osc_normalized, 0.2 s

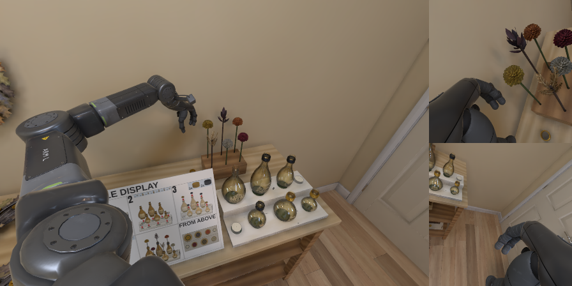R 346 -396 1266, 0 0 -100, 90 43 0, 43, tips 15 18 124, 24 76 126, 7 76 125, -10 40 66, -21 39 60. L 454 589 1093, 0 0 -100, -96 -29 0, 52, tips 15 -13 124, 23 -80 125, 6 -80 125, -10 -40 66, -22 -39 60. Base. Head 43 37. Camera 54 60 1495, 58 54 -60, 68 -73 0

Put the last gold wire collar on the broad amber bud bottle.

[-0.001, 0.002, 0.001, 0.000, 0.000, 0.000, 0.10, 0.000, 0.000, 0.000, 0.000, 0.000, 0.000, 0.000, 0.000, 0.000, 0.000, 0.000, 0.000, 0.000, 0.000, 0.000, 0.002, 0.024, -0.296, 0.002, -0.008, 0.082, -0.08, 0.000, 0.000, 0.000, 0.000, 0.000, 0.000, 0.000, 0.000, 0.000, 0.000, 0.000, 0.000, 0.000, 0.000, 0.000, 0.000, 0.000, 0.000, 0.000, 0.000]
